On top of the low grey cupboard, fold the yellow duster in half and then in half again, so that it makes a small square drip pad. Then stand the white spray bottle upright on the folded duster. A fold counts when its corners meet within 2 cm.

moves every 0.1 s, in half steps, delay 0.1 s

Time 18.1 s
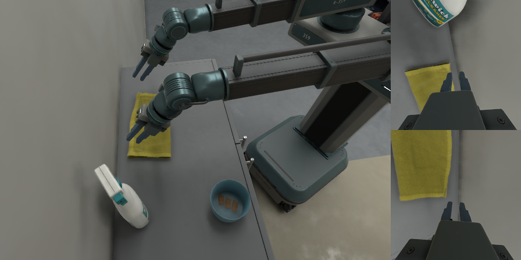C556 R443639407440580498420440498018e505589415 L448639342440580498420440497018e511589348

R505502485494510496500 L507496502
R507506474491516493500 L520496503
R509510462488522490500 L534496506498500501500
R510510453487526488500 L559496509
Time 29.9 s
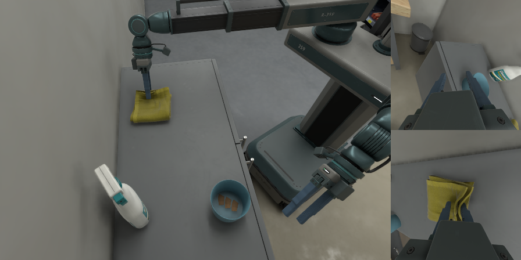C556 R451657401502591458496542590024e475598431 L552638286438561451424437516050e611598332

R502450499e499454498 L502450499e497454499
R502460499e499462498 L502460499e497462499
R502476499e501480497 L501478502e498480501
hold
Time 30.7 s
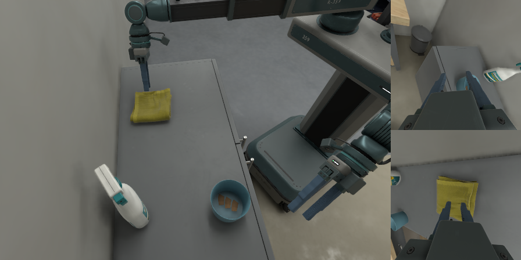C556 R451648400502591458496542590024e475591431 L552629286438561451424437516050e611591332

R504492481496498512500
R507488467493498520500 L504496499
R509482456491498527500
R512478446489496532500
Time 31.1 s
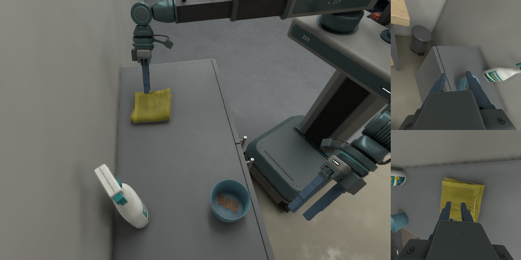C556 R452646394491588453489546588024e483591428 L552629285438561451424437516050e611591332

R509472441489496534500
R509468441489496534500
R509464441489496534500
R509462441490496536500
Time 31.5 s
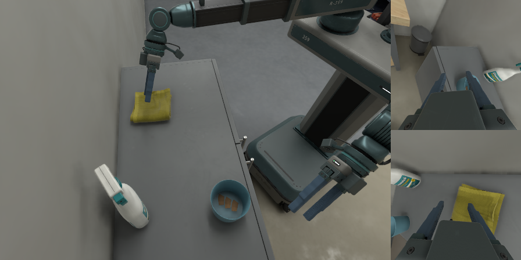C556 R454640381471579446474548584060e496591421 L553629285438561451424437516050e611591332

R511458438490496536500
R512454436490496536500
R510452436492498535500
R511450434492498535500
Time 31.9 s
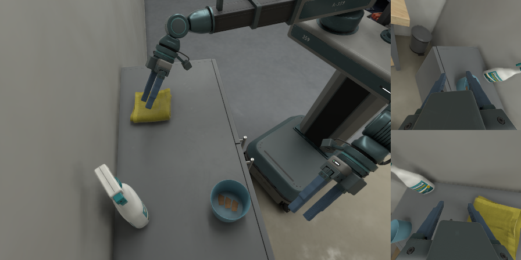C556 R456632367454565440459544580060e509591413 L552629285438561451424437516050e611591332

R510448432492498535500
R512446429495498536500
R513444427495498536500
R513442422496496536500
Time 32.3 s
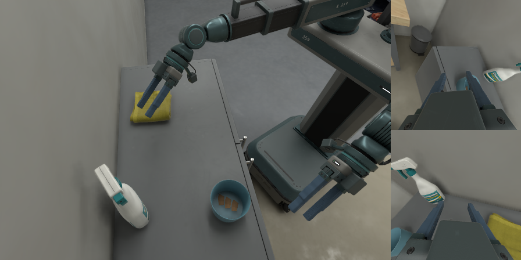C556 R458621352440549437447535577060e518591402 L552629285438561451424437516050e611591332

R512442418497496537500
R514444413499498537500
R514448409502498533500
R513454405503498531500
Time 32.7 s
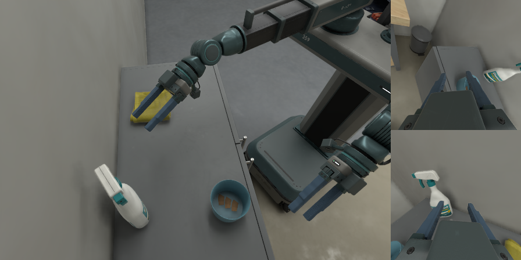C556 R460611333430532435438520576060e525591387 L553629285438561451424437516050e611591332

R513460405504498528500
R514468409507496525500
R515478415510496520500
R511486434508498514500
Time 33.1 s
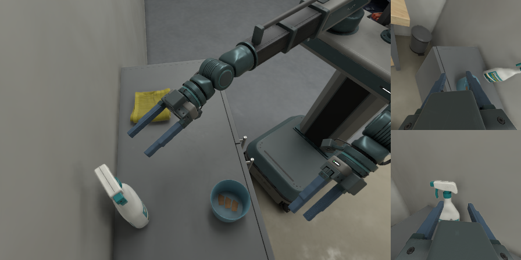C556 R463605313427522435434504575060e528591370 L553629285438561451424437516050e611591332

R509490456505498509500
R505494479
hold
hold
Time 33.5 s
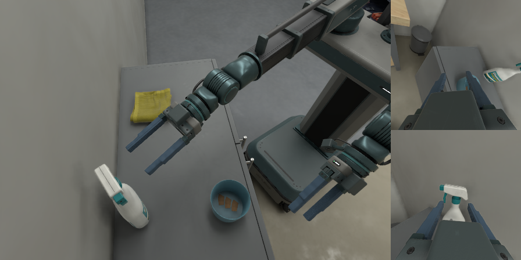C556 R464604307427521435434500575060e528591364 L553629285438561451424437516050e611591332

hold
hold
hold
R501496504
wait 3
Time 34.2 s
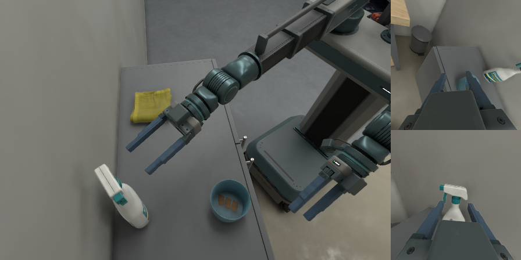C556 R464604307427521435434500575060e528591365 L553629285438561451424437516050e611591332

R501502502 L501502502
R501514502e499516498 L501514502e498516501
R501532502e499532498 L501532502e497532499
R501546502e499544498 L501546502e497544499
R503552501e499546498 L503552501e497546497
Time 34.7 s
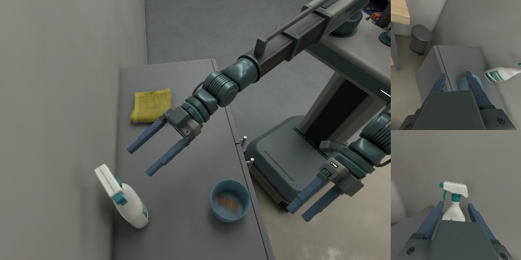C556 R463609307427521435434500575060e528597364 L552634285438562451424437516050e611597332

R503548501e499544498 L503550501e497544499
R503540501e502544499 L503542501e500544500
R501524502e500532500 L501526502e501532502
hold
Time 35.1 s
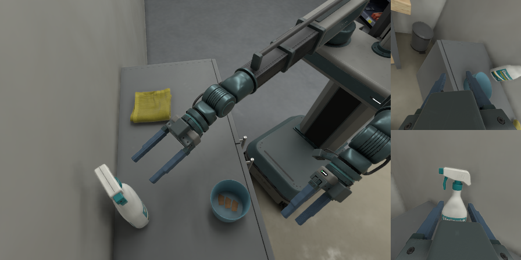C556 R464619307427521435434500575060e528606364 L553644285438562451424437516050e611606332

hold
hold
hold
hold
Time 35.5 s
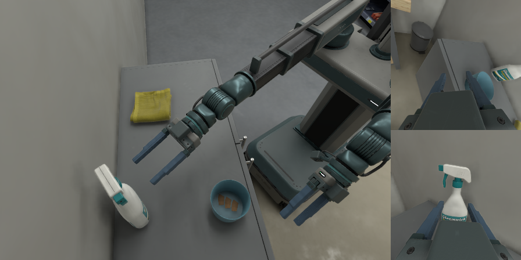C556 R463619307427521435434500575060e528606365 L552645285438561451424437516050e611606332

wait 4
R494496496500500500490
R484496487
R474496476
R464496469
R458496463
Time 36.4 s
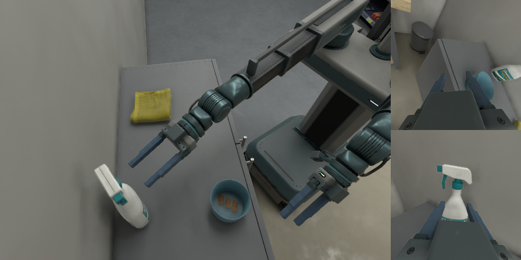C556 R459619303427521435434500575050e523606360 L552645285438561451424437516050e611606332

R455496461
R459496464
R466496472
R478496481
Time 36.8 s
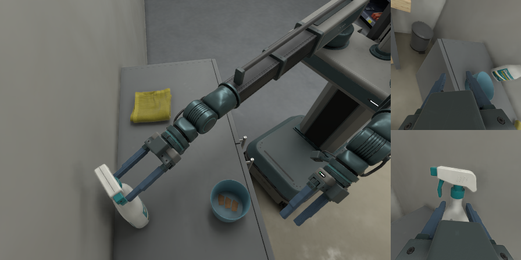C556 R450620295427521435434500575050e514606352 L552645285438561451424437516050e611606332

R486496486
R493496494
hold
hold
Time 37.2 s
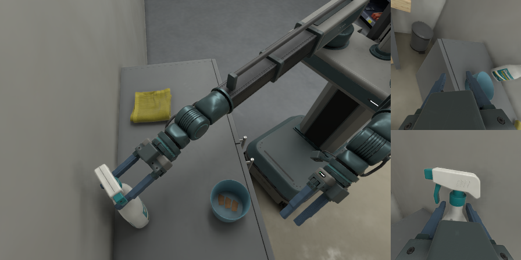C556 R447620293427521435434500575050e512606350 L552645285438561451424437516050e611606332

R501496502500500500460
R501496502500500500460
R503496501500500500460
hold
R503496501500500500460
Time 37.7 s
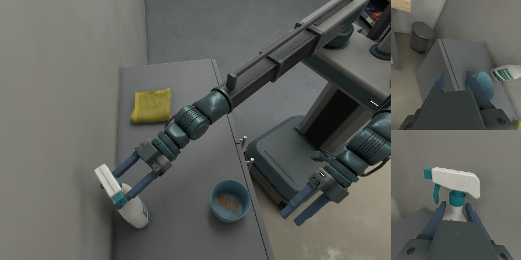C556 R447620293427521435434500575034e512606350 L552645285438561451424437516050e611606332

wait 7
R502496499
hold
hold
R502492499 L503494501
R502480499e501484497 L503482501e500484500
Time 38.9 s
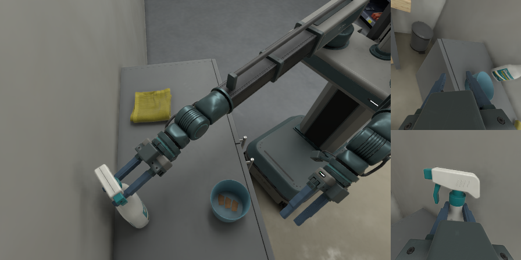C556 R447620293427521435434500575031e512606350 L552645285438561451424437516050e611606332

R503460501e502468499 L503464501e500468500
R503442503e500456500 L503446501e500456500
R504432505e503454501 L503438501e503454503
R501434504e501454502 L501438502e501454504
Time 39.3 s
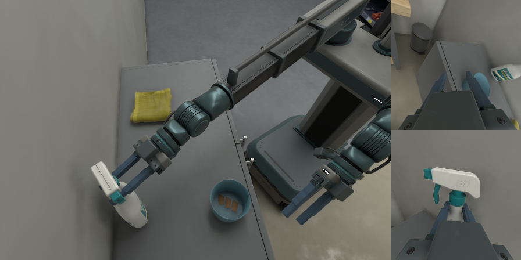C556 R447612292427521435434500575031e512598350 L553637285438561451425436516050e612598332

R501438504e500456500 L501442502e501456502
R501440502e499456498 L501444502e498456501
R503444501e499456498 L503448501e497456499
R503456501e499456498 L503458503e494456496
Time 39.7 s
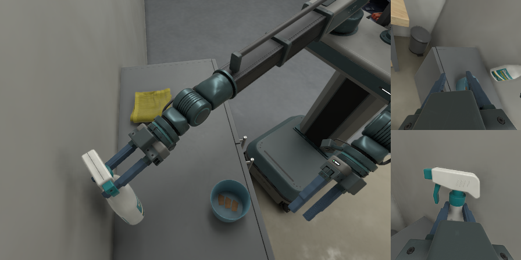C556 R447601292427519435434500575031e512588350 L552627285437560450425436517050e612588332

R503472503e499472496 L503474503e494472496
R503486503500500500500 L501490502
hold
hold
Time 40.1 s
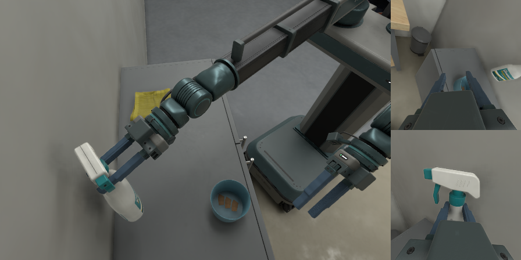C556 R447597292427521435434500575031e512584350 L552623285438562451424437516050e611584332

hold
R504494516500502500500
R503494531500504500500
R503492552500506500500
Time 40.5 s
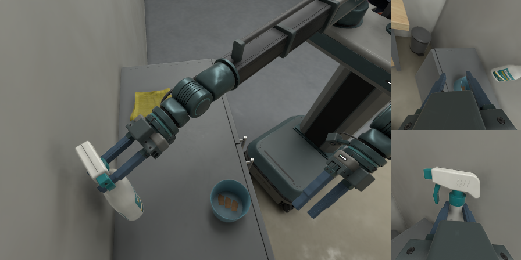C556 R447598295426521436435500576031e513584352 L552623285438562451424437516050e611584332

R503492570500508500500
R505492590500510500500
R504494601500510500500
R505492607500512500500
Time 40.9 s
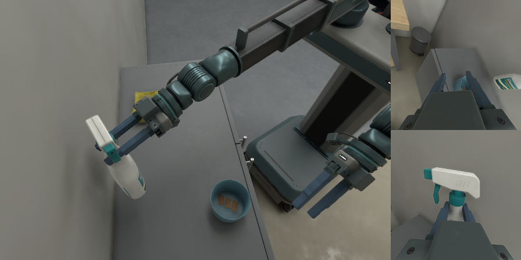C556 R447598313422521441440500580031e516584365 L552623285438562451424437516050e611584332

R505492607498512501500
R505492607498512501500
R505494607500512500500
R505494607500512500500
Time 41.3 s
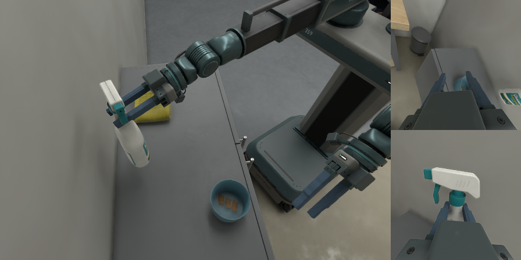C556 R448597335417521448447500585031e521584382 L552623285438562451424437516050e611584332

R505494607500512500500
R504492606500512500500
R505492607500512500500
R505494607500512500500
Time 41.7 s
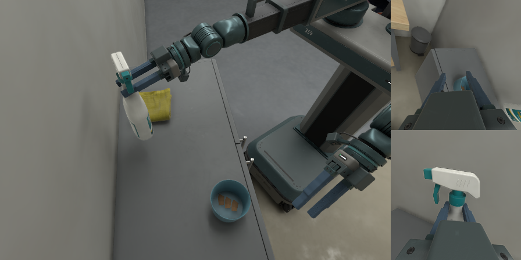C556 R448597358413521455454500589031e525584398 L552623285438562451424437516050e611584332

R505494607500512500500
R505494603500512500500
R505492597498512501500
R505492581498510501500
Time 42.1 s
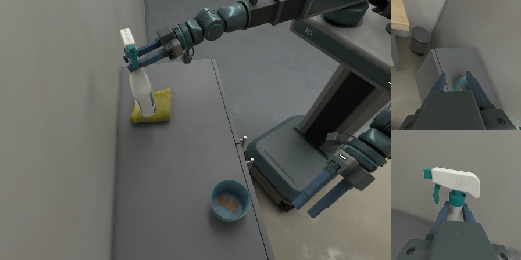C556 R449597380409521463462500593031e529584413 L552623285438562451424437516050e611584332

R504494567500508500500
R503494548500506500500
R504494533
R505494518
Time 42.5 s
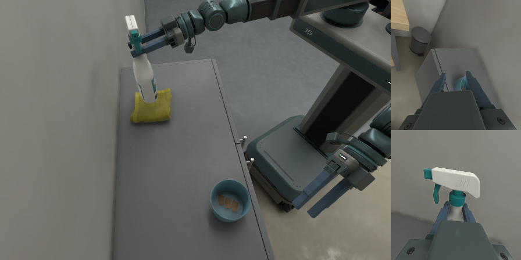C556 R449597391408521467466500594031e531584420 L552623285438562451424437516050e611584332

R503494507
hold
hold
R504496500
R504504500e501510497 L503506501e500510500
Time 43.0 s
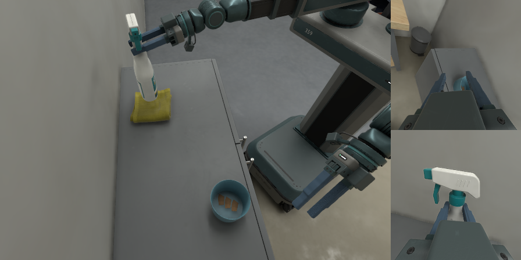C556 R449597392408521467466500594031e531584421 L552623285438562451424437516050e611584332

R503520501e501526497 L503522501e500526500
R502536499e499540498 L503540501e497540499
R503548501e499546498 L503552501e497546497
R504550500e499546498 L503554501e494546496
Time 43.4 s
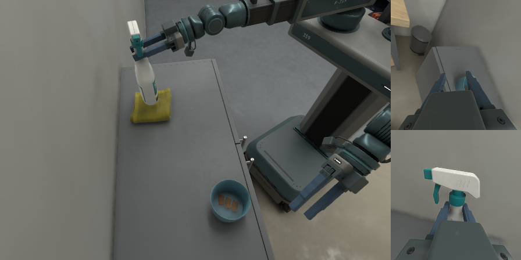C556 R449605392408521467466500594031e531591420 L552631286439562451424437516050e611591332

R503548501e499544498 L502550499e497544497
R503544501e499544498 L502548499e497544499
R503534501e502544499 L504538500e503544501
R504518500e502532499 L504522500e503532503
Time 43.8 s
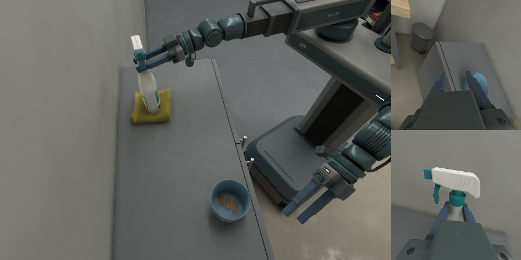C556 R449615392408521467466500594031e531601420 L552640285439562451424437516050e611601331

R504502500
hold
L501496502
hold
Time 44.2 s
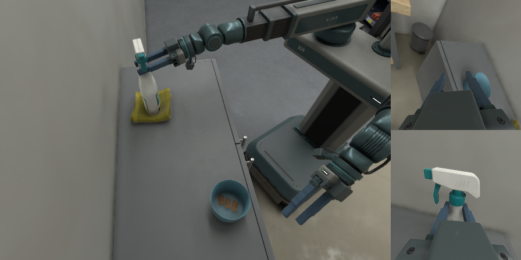C556 R449616392408520467466500594031e531603420 L552641286438561451424437516050e611603332

R503496501500500500521
R503498501
hold
hold
hold
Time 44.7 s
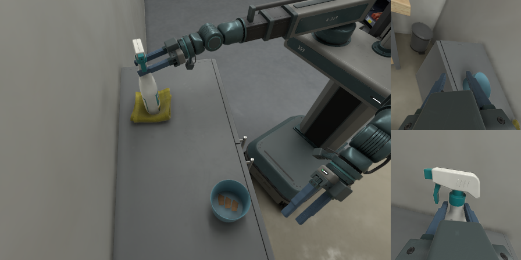C556 R449616392408521467466500594052e531603420 L552641286438561451424437516050e611603332

hold
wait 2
R515498505
R532498511
R555496520
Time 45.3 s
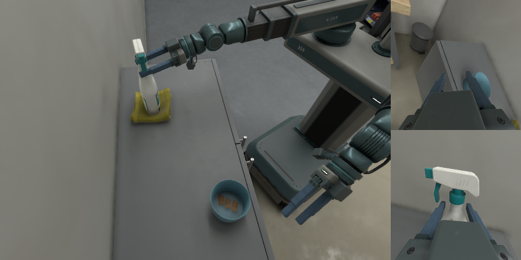C556 R452616393408521467466500594052e534603421 L552641286438561451424437516050e611603332

R570496527
R577498528
R576498526
R561498520
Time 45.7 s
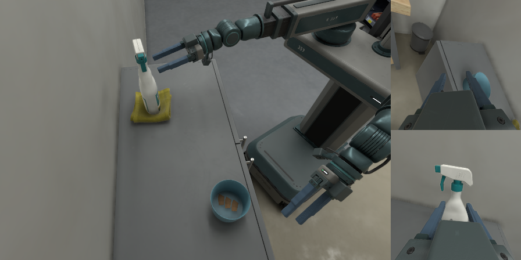C556 R468616398408521467466500594052e549603427 L552641286438561451424437516050e611603332

R542498514
R520498507
hold
hold
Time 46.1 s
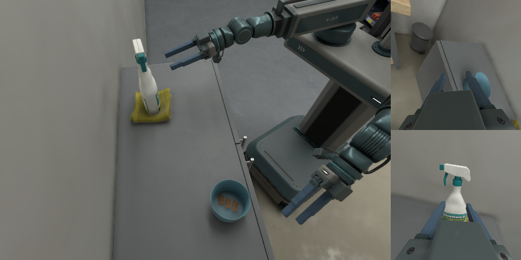C556 R473616400408521467466500594052e554603429 L553641286438561451424437516050e611603332

hold
hold
hold
R501498502
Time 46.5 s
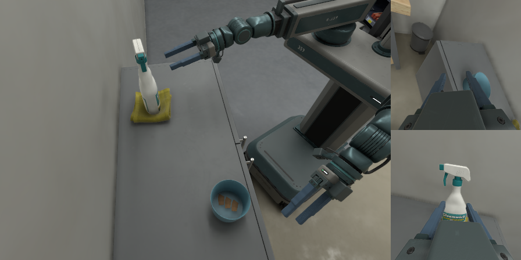C556 R473616400408521467466500594052e554603429 L552641286438561451424437516050e611603332

hold
hold
hold
hold
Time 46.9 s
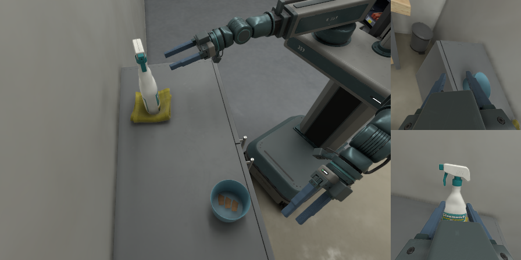C556 R473616400408521467466500594052e554603429 L552641286438561451424437516050e611603332

done
